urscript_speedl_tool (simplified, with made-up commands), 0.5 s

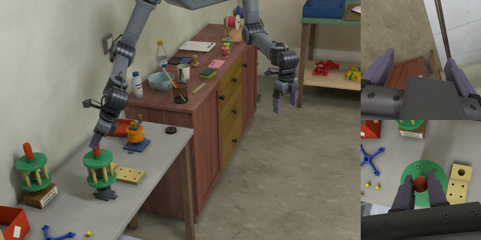R -377 840 1352, -53 85 3, 5 -1 100, 26. L 381 878 1614, 0 100 0, -80 0 -60, 94. Base. Camera 1092, -3 49 87, 100 7 0

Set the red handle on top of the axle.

right: speedl(in_tool([0.001, 0.000, 0.000, 0.00, -0.02, 0.00]), a=5)
right: rq_move(116)
left: speedl(in_tool([0.000, 0.000, 0.000, 0.00, 0.00, 0.00]), a=5)
left: rq_move(0)
set_base([0.000, 0.000, 0.000])
